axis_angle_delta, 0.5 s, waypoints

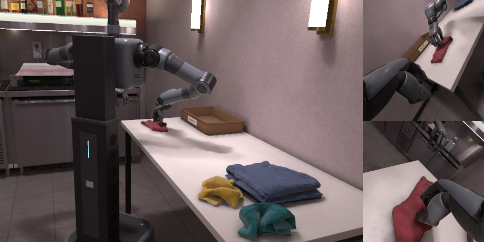R 366 -105 839, 1 3 -100, 52 85 3, 29, tips 17 23 123, 25 68 125, 6 68 125, -15 69 121. L 453 228 904, 6 -19 -98, -28 94 -20, 28, tips 17 -25 124, 26 -69 125, 6 -69 124, -15 -69 121. Base. Camera -1388 -1015 1367, 89 38 -25, 40 -91 4

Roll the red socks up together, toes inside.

right position: 1.5 2.6 0.5; rotation: 0.89 -0.43 0.11 1.2; gripper: 3.6; thumb: 0.0 -0.2 0.0; index: 0.0 0.6 0.0; middle: 0.0 0.6 0.0; ring: 0.0 0.5 0.0
left position: 0.0 0.0 0.0; gripper: 2.8; thumb: 0.0 0.0 0.0; index: 0.0 0.0 0.0; middle: 0.0 0.0 0.0; ring: 0.0 0.0 0.0
base: 0.0 0.0 0.0
